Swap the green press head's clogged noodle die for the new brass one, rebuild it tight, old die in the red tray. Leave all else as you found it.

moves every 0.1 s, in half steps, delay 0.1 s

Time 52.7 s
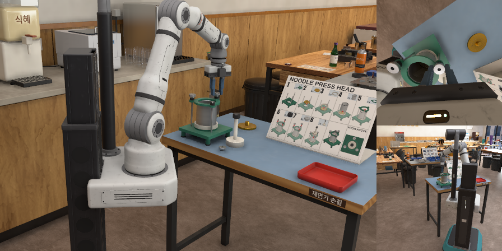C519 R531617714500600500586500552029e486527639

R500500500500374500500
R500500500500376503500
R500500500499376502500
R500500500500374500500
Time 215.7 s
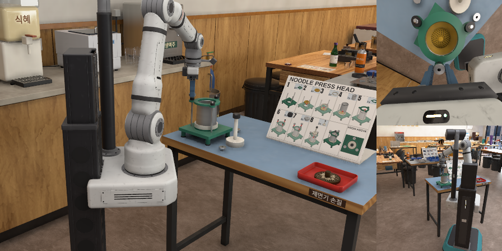C519 R504616705500600500476500403029e473520626

R503502500500626500500
R501502498500626500500
R501502498500626500500
R501502498500624500500
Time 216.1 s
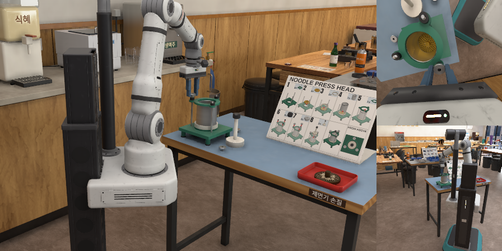C519 R504616705500600500414500448029e473520626

R501502498499618502510
R501502498499582502509
R501502498500532500500
R500502500500462500500
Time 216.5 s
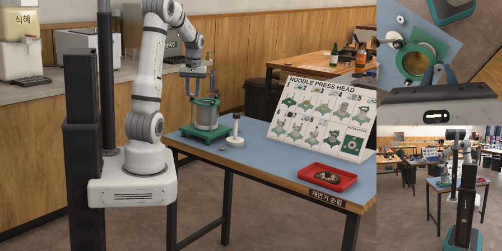C519 R504617705500600500401500515034e473520626

R499498502500408500500
R500498500500380500500
R500500500500376500500
R500500500500376500500
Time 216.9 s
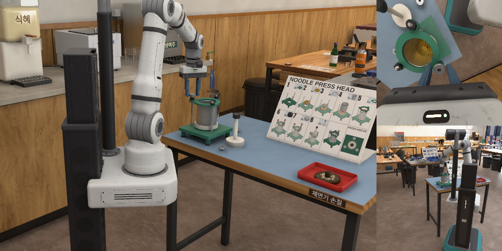C519 R504617705500600500412500453038e473520626

R500500500500374500500
R500500500499374502500
R500500500499376502500
R502500501500376500500
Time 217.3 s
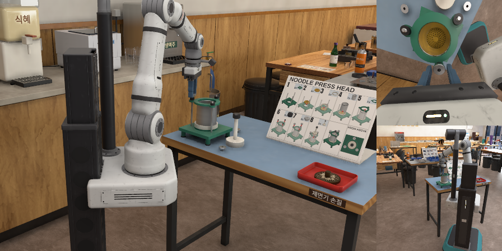C519 R504617705500600500482500402038e473520626

R501500498502376501500
R500500500502374501500
R500500500500374500500
R500498500500376500500
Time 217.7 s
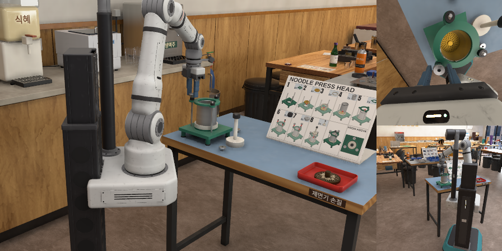C519 R504617705500600501566500425038e473520626

R498498499500376500500
R500500500500376500500
R500500500500374500500
R500500500500374500500
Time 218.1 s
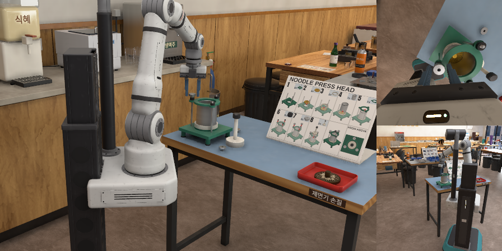C519 R504617705500600500600500504038e473520626

R500500500500376500500
R500500500500376500500
R500500500500376500500
R500500500500374500500
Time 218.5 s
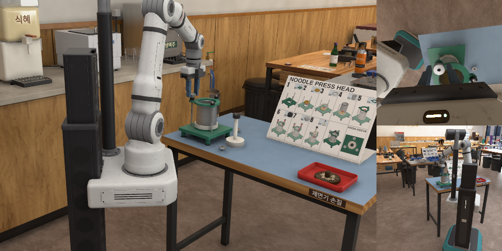C519 R504617705500600500559500581038e473520626

R500500500500374500500
R500500500502376501500
R500500500502376501500
R500498500500376500500
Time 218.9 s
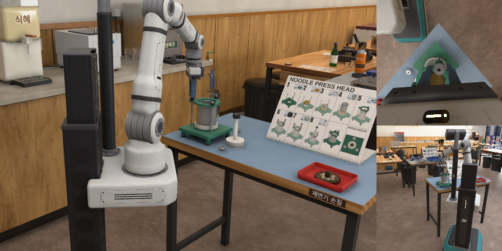C519 R504617705500600500474500597038e473520626

R500498500500382500462
R500500500500418500500
R501500498500460500500
R500500500500488500500
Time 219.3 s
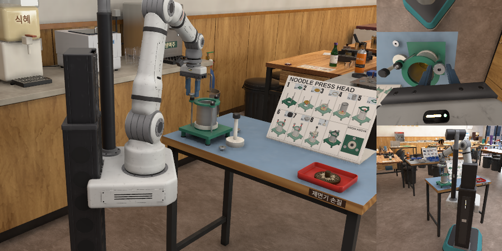C519 R504617705500600500418500557031e473520626

hold
R500500500500500500500
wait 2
R500500500500550500500
R500500500500600500500
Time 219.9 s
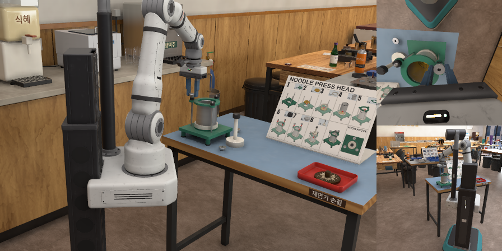C519 R504617705500600500417500555029e473520626

R500500500500622500500
R500500500500624500500
R500500500500626500500
R500500500500626500500
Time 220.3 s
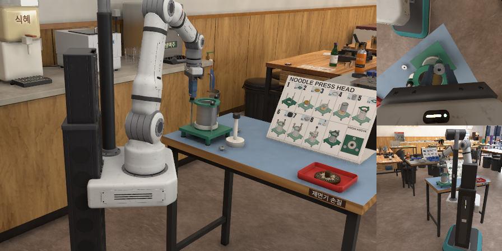C519 R504617705500600500480500598029e473520626

R500500500498624499500
R500500500498624499500
R499500502500624500500
R499500502500626500500
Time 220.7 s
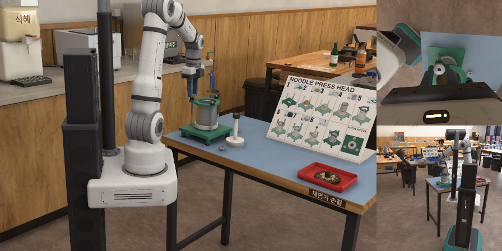C519 R504617704500600500572500569029e473520626

R499500502500626500500
R500500503500624500500
R500500503500624500500
R502500501500626500500
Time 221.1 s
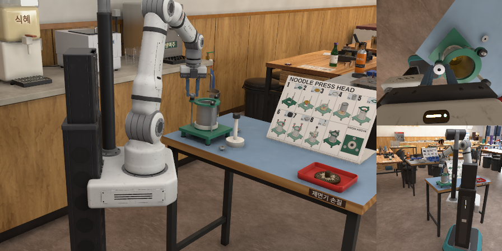C519 R504617704500600500600500498029e473520626

R502500501500626500500
R502500501500626500500
R502500501498624499500
R502500501498624499500
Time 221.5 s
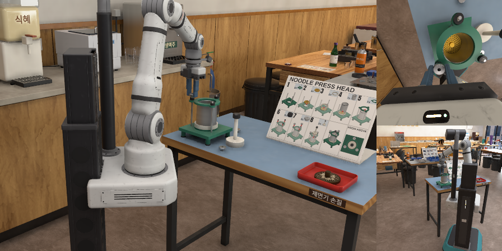C519 R504617705500600500561500420029e473520626

R502500501498626499500
R503500500498626499500
R503500500498624499500
R503500500498624499500
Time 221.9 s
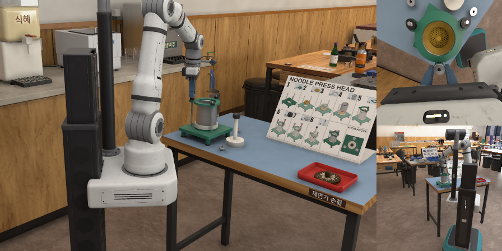C519 R504617705500600500476500403029e473520626

R503500500498626499500
R503500500498626499500
R501500498500624500500
R501500498500618500510
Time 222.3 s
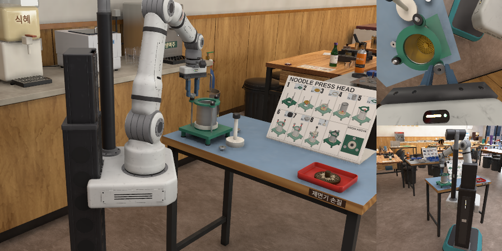C519 R504617705500600500409500458029e473520626

R501500498500582500500
R501500498500532500500
R500500500500464500500
R500500500500408500500
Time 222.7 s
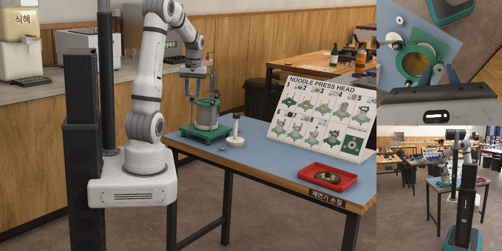C519 R504617705500600500401500515039e473520626

R500500500500380500500
R500500500500374500500
R500500500500374500500
R500500500500376500500
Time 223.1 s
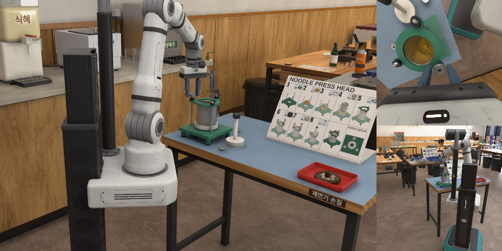C519 R504617705500600500425500434039e473520626

R500500500500376500500
R500498500500374500500
R500498500500374500500
R500500500499376502500
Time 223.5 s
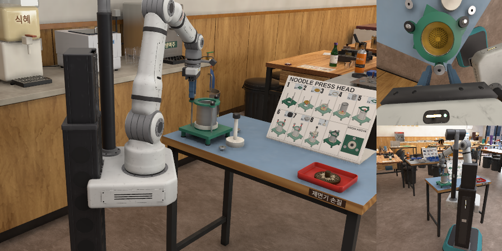C519 R504617705501600500493500400039e473520626

R500500500499376502500
R500500500500376500500
R500500500502376501500
R500500500500374500500
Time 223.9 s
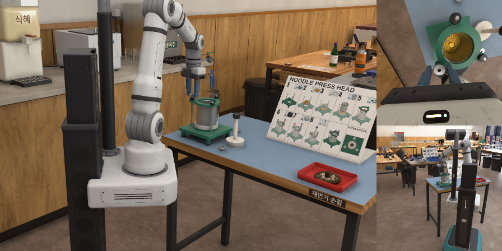C519 R504617705500600500573500432039e473520626

R500500500500374500500
R498500499500376500500
R500500500500376500500
R500500500500374500500
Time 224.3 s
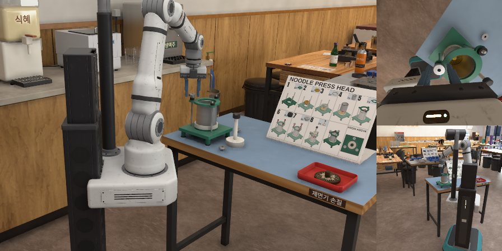C519 R504617705500600500599500515039e473520626

R500498500500374500500
R500498500500376500500
R500500500500376500500
R500500500500376500500
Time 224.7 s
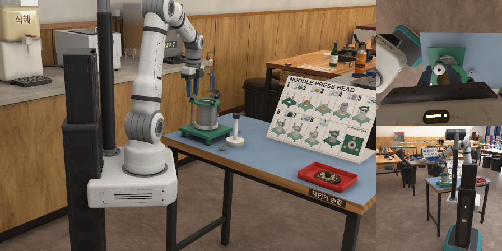C519 R504617705500600500550500587039e473520626

R500500500500376500500
R500500500502374501500
R500500500499374502500
R501500498500382500461
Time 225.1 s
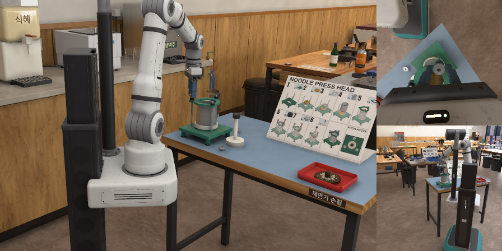C519 R504617705500600500453500588039e473520626

R500500500500420500500
R500500500500460500500
hold
R500500500
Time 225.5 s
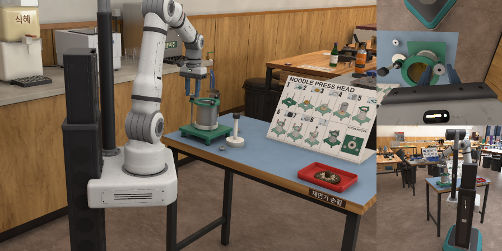C519 R504617705500600500417500556039e473520626

hold
hold
hold
hold
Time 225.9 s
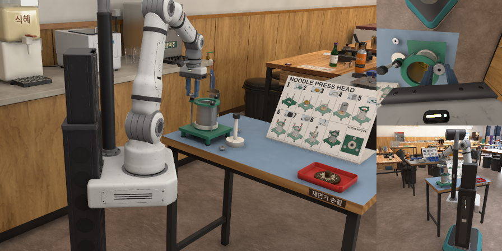C519 R504617705500600500417500555029e473520626

hold
hold
R500500500500550500500
R500500500500600500500
R500500500500622500500
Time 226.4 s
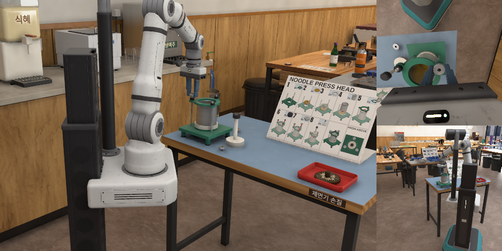C519 R504617705500600500440500580028e473520626

R500500500500624500500
R500500500500624500500
R500500500500624500500
R500500500500626500500
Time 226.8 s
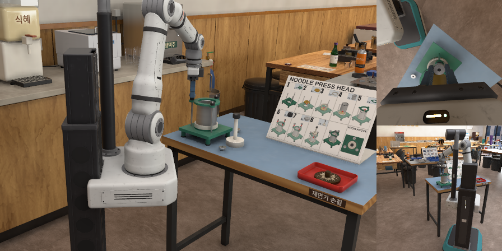C519 R504617705500600500524500597028e473520626

R500500500498626499500
R500500500498624499500
R500500500500624500500
R500500500500626500500
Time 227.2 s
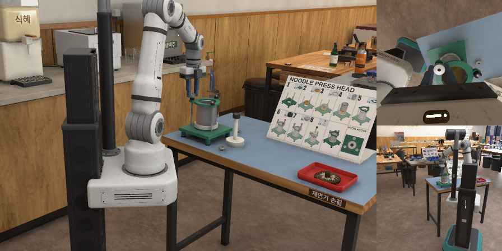C519 R504617705500600500586500552028e473520626

R502500501500626500500
R502500501500624500500
R502500501498624499500
R502500501498626499500
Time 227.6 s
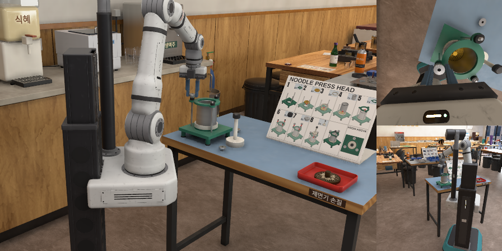C519 R504617705500600500594500465028e473520626

R502500501500626500500
R502500501500626500500
R502500501498624499500
R502500501498624499500
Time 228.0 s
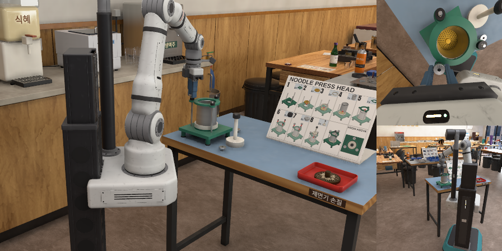C519 R504617705500600500520500402028e473520626

R502500501498624499500
R503500500498626499500
R503500500498626499500
R503500500498626499500
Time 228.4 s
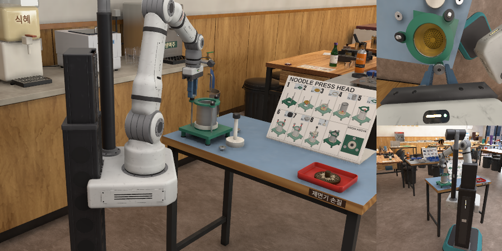C519 R504617705500600500436500423028e473520626

R501500498498624499500
R501500498498624499500
R501500498500618500510
R501500498500582500500
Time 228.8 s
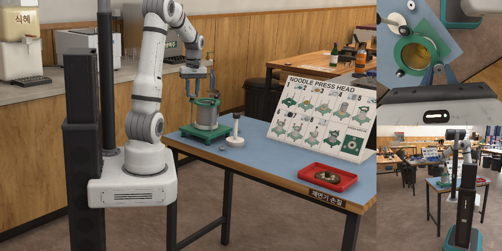C519 R504617705500600500401500490028e473520626

R500500500498532499500
R499500502498464499500
R500500500500408500500
R501498498502380501500
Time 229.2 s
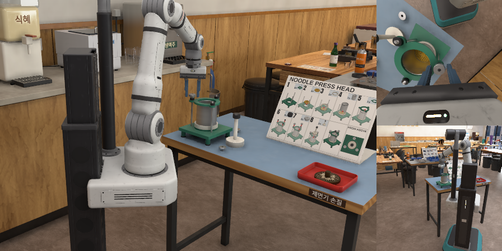C519 R504617705500600500401500485038e473520626

R500498500502376501500
R499500502500376500500
R500500500500376500500
R500500500500376500500
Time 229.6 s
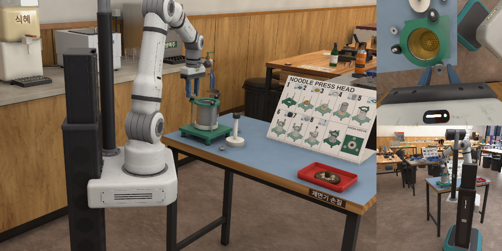C519 R504617705500600500450500413038e473520626

R500500500500384500462
R500500500500420500500
R500500500500468500500
R501500498500536500500
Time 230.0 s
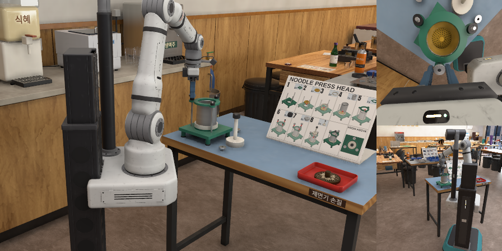C519 R504617705500600500505500400029e473520626

R500500500500592500500
R500500500500620500500
R500500500500624500500
R500500500500624500500
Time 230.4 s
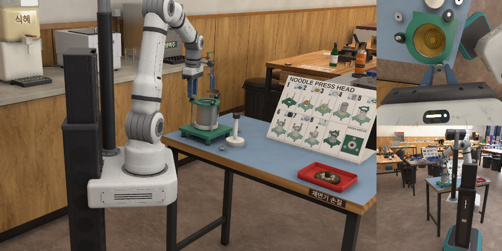C519 R504617705500600500436500423028e473520626

R500500500500624500500
R500500500500624500500
R500500500500616500516
R500500500500580500500
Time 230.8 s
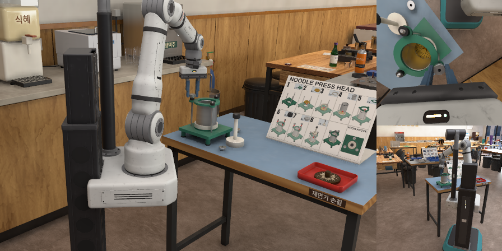C519 R504618705500600500400500490028e473520626

R500500500500540500500
R500500500500514500500
hold
hold
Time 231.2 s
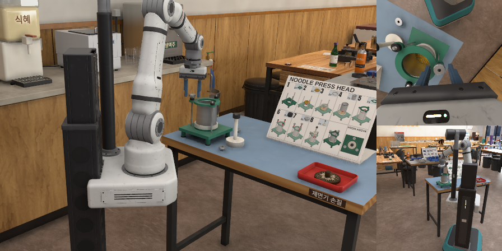C519 R504618705500600500402500518044e473520626

R506470502500490500500
R516446505500474500500
R539456511500440500500
R561488517500408500500
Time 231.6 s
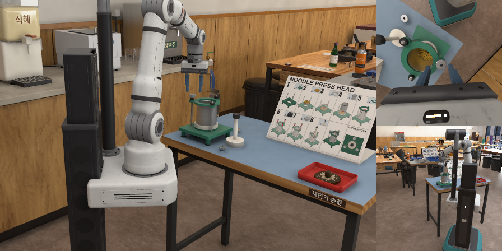C519 R508610706500600500400500497044e473520625

R574506521499390502500
R575508520500386500500
R572508520500386500500
R574510521500386500500
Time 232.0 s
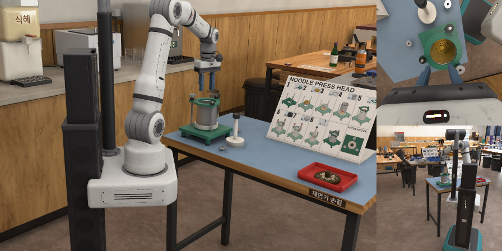C519 R521611710500600500425500434044e479522631

R574514521500386500500
R572522520501386498500
R568548519503394500500
R563576519502402501500
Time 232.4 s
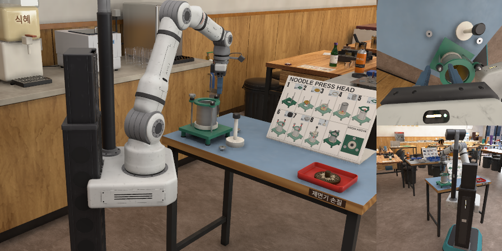C519 R536615714500600500497500400044e487527639

R557596517500408500500
R555600516501412498500
R554598514501414498500
R554596514501418498500
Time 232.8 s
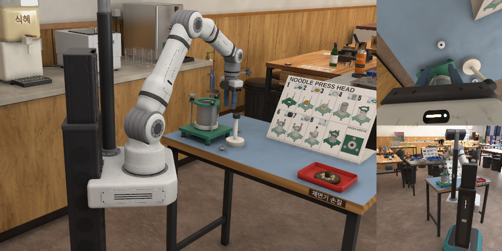C519 R548635718500600500558500419044e498535649

R545584513501428498500
R535564510500444500500
R519534504500468500500
R506512502
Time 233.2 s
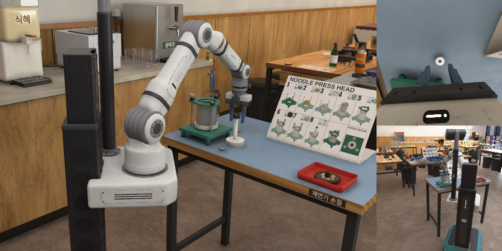C519 R557650720500600500589500454044e507545656

hold
hold
hold
hold
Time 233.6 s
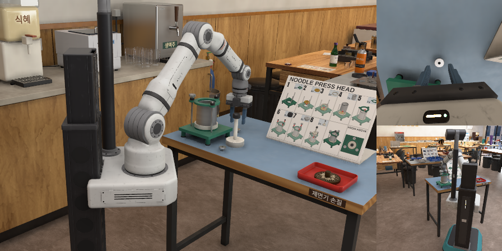C519 R557651720500600500589500455044e508546657

hold
R500510500
R500522500
R500536500
R500540500
R500536500
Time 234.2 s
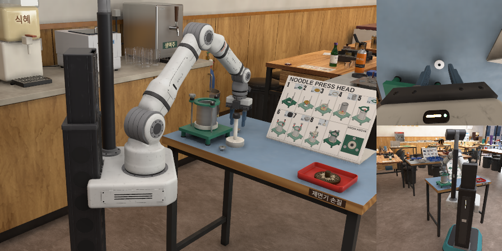C519 R557655720500600500589500455044e509547658

R500526500500500500460
R500514500501500498460
R500506500501500498460
R500500500500500500460
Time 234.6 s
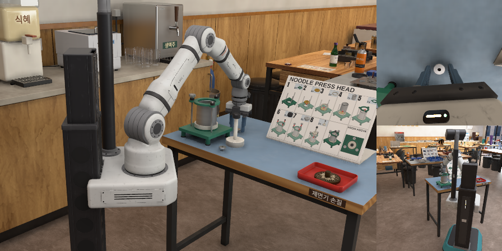C519 R557661720500600500589500455040e510550660

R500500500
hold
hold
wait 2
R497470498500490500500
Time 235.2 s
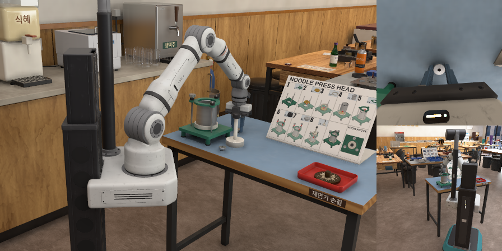C519 R557661720500600500589500455029e510550660

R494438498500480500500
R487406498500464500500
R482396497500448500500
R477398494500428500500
